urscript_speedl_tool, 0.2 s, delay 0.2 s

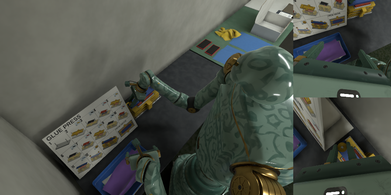R -94 880 623, -47 87 -17, -34 0 94, 27. L -25 778 286, -14 78 61, 97 -1 24, 110. Base. Camera 992, 0 80 60, 100 0 0

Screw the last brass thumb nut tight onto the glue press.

speedl(in_tool([-0.004, 0.000, -0.002, -0.33, -0.01, 0.58]), a=5) # right
rq_move(218) # right
speedl(in_tool([0.000, 0.000, 0.000, 0.00, 0.00, 0.00]), a=5) # left
rq_move(0) # left
set_base([0.000, 0.000, 0.00])
